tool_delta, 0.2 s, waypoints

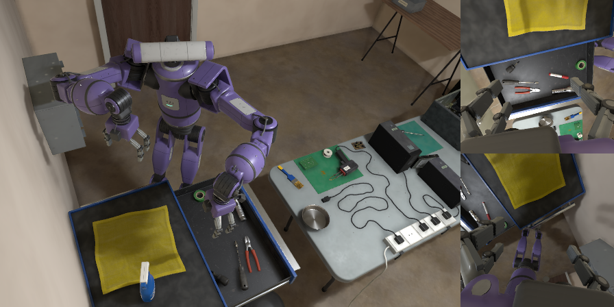R -278 1081 891, 0 100 0, -96 0 29, 128. L 72 1214 692, -9 99 6, -45 -9 89, 128. Camera 1555, 8 76 64, 99 -11 0

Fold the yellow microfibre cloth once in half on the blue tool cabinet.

R500500499500500500501 L520503489505497508500
